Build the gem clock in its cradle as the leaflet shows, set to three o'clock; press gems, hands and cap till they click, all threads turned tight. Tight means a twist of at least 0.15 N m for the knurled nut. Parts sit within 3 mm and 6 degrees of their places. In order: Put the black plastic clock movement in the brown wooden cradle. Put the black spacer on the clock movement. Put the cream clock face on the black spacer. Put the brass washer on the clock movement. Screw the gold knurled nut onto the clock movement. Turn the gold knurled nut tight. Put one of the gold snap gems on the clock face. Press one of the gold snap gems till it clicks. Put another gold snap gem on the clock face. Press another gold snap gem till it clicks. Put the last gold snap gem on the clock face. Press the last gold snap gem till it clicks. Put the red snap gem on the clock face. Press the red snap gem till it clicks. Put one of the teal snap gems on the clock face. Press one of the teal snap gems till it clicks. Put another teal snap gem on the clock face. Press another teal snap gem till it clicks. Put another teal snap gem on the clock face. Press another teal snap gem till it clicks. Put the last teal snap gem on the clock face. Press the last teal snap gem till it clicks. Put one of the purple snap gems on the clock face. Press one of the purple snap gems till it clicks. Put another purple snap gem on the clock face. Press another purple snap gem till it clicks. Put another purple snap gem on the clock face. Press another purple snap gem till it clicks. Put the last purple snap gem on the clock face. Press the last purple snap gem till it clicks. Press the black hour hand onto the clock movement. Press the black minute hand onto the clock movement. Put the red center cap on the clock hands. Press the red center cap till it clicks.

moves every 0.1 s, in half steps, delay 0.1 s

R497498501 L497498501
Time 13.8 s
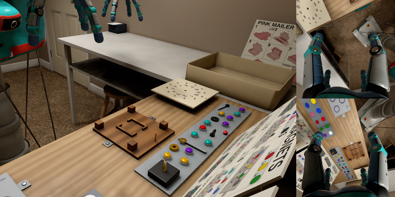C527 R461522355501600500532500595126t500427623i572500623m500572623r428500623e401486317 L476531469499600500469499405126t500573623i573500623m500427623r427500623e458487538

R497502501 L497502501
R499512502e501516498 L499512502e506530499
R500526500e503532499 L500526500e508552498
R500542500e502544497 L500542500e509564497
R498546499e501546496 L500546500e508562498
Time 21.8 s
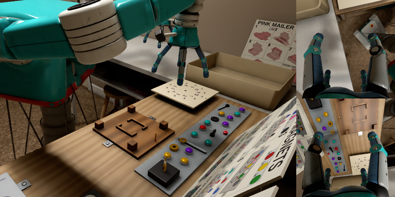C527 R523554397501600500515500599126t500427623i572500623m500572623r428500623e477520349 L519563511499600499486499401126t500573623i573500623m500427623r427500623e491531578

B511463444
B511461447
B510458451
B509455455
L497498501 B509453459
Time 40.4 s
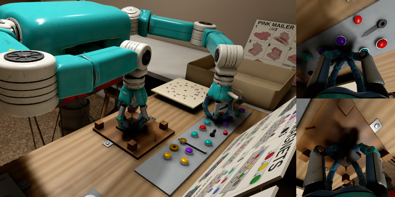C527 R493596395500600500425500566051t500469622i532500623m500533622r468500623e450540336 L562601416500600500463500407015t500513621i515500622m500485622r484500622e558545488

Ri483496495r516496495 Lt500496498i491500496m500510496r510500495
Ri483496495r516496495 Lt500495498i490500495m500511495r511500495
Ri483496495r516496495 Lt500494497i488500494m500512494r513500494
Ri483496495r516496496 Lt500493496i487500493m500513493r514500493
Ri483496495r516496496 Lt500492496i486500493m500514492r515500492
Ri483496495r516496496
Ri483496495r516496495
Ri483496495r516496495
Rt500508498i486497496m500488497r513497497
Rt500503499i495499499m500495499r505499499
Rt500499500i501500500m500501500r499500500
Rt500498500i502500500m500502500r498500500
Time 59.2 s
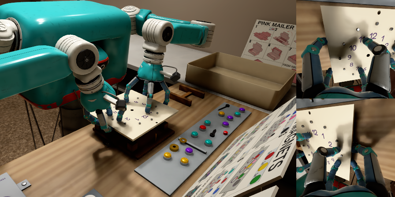C527 R478585378525592530404527497038t500475623i526500623m500526623r474500623e408544318 L502586407489599488509489401107t500560623i560500623m500440623r440500623e551542470

R508506513i486500496 L487506491
R505506513 L487504491
R505506513 L487504491m500521501
R508506513 L487506491i477500501
R508506513 L487506491
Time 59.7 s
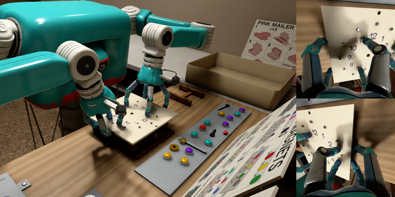C527 R478587378525592529404527497037t500475623i526500623m500526623r474500623e407545318 L502588407489599488509489401107t500560623i560500623m500440623r440500623e551543470

R507504515 L487506491
R507504515m500486496 L487506491m500522501
R508506513 L487504491
R508506513e507502500 L487504491
R507506515m500486495e507502500 L487504491
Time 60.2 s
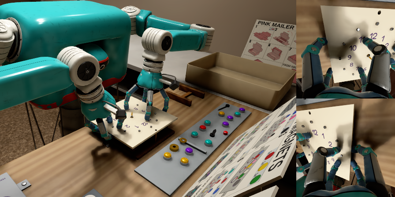C527 R478591378525592529404527497037t500475623i526500623m500526623r474500623e407547318 L502592407490599488509489401107t500560623i560500623m500440623r440500623e551545471

R507504515e506510502 L487504491
R507506515 L487504491
R508506513 L487506491
R508504513 L488504489
R499498502500500500500r501500500 L499494502500500500500
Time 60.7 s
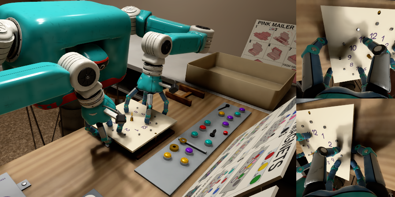C527 R478593378525592530404528497037t500475623i526500623m500525623r474500623e407548318 L502595407490599488509489401107t500560623i560500623m500440623r440500623e551547471

Ri486500495
hold
Ri489500496m500490496 Li485500500m500513500
Ri490500496 Li487500500m500512500
Rm500491496r502500500 Li488500500m500510500
R501496506t500497501i494500497m500494497r499500501 Lt500503500i492500501m500506501r497500500
R501496503t500496500i495500497m500496497 L495496497i494500501m500504501
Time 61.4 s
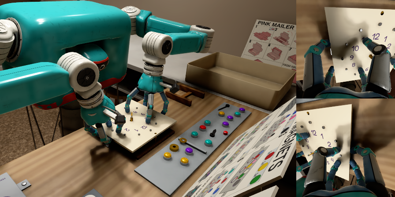C527 R477593377525592529404527497035t500475623i523500623m500523622r474500623e407547318 L503595408490599489509490401099t500560623i553500624m500448624r440500623e551547471

R497496501t500497500i496500497m500497498r498500500 L497496501i496500501m500502501
R493496495i498500498m500498498r498500500 L503496507i497500501m500501501
R490494493i500500499m500499500 L506492509i499500501m500499501
R492484494i504500501m500504501 L506484509i502500500m500494500
R493476495i507500502m500507502 L504476508i509500499m500492499
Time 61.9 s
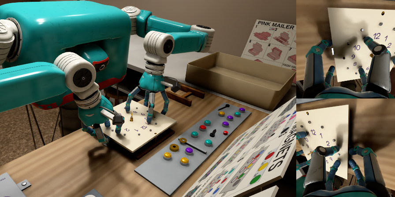C527 R476592376525592530404527497037t500471623i521500621m500521621r472500623e404546317 L504593409489599488509489401104t500563623i552500625m500445625r438500624e552546473

R497474498i507500502m500507502 L501474506i510500498m500492498
R497478501i505500502 L499478502
hold
R500494500
L499496502
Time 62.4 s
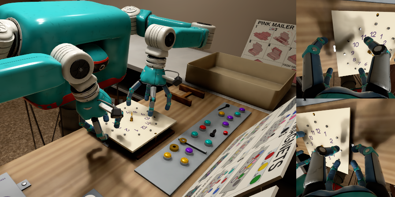C527 R476588375525592530404527497043t500471623i528500623m500528623r471500623e404544317 L504589409489599488509489401111t500563623i562500624m500438624r438500624e552544474

hold
hold
R500488500498498499500t500501500i498500500m500499500r502500500 L499488502t500497500i499500500m500501500r501500500
R501478496497494498500t500505500i495500500m500496500r505500500 L500478500t500489500i491500500m500509500r509500500
R503470482492482497500 L508468491501500498500t500487500i489500500m500511500r511500500
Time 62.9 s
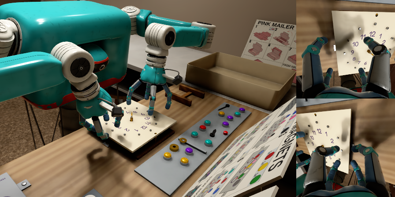C527 R476587375525592529404528495043t500472623i528500623m500528623r472500623e404544317 L504588409489599488509489401110t500561623i562500623m500438623r438500624e552543474

R506468467488470496500t500503499i495500498m500495499r505500498 L519464479i489500500m500511500r511500500
R513472450482454495500t500508497i487500495m500487496r514500495 L535474463504500498500i489500500m500511500r511500500
R517476441476442493500t500502499i497500499m500498499r503500499 L549490451506500495500t500497500i489500500m500511500r511500500
R517478437475438495500t500505499i494500498m500495498r507500498 L558506441507500493500t500497500i488500500m500511500r511500500
R516478435476436496500t500497502i506500503m500505503r494500503 L563518437507500493500t500494500i488500500m500512500r511500500
